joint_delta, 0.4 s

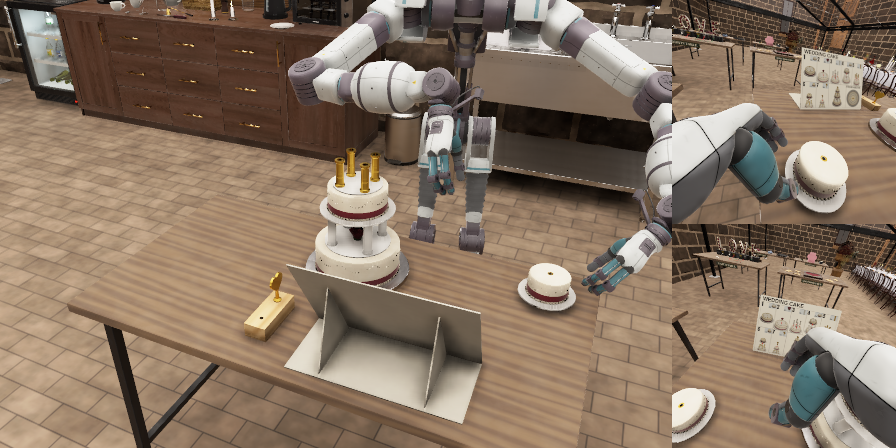R joints 78 33 -73 109 36 -81 98, 715 18 1063, 9 35 -93, 94 -33 -3, 62, tips 21 17 153, 30 99 154, 6 99 154. L joints 63 53 -71 60 136 -43 -28, 771 389 862, -11 -65 -75, -98 19 -2, 62, tips 21 -17 153, 30 -99 154, 6 -100 154. Torso joints 550. Base. Camera 2127 46 1750, -84 -20 -51, -23 97 -1

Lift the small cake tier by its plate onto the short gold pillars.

R441439486440415616539501t500500500i500501500m500500500 L468450525410541465450501t500500500i500500500 B500500500
